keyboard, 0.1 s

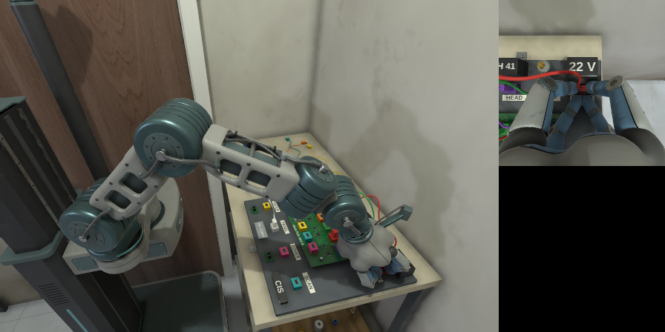R 268 525 356, 50 86 12, -45 37 -81, 14, tips 0 -21 156, 22 0 157, 0 12 153, -11 0 152. Base. Camera 562, -3 56 83, 100 5 0

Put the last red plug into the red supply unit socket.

> x1
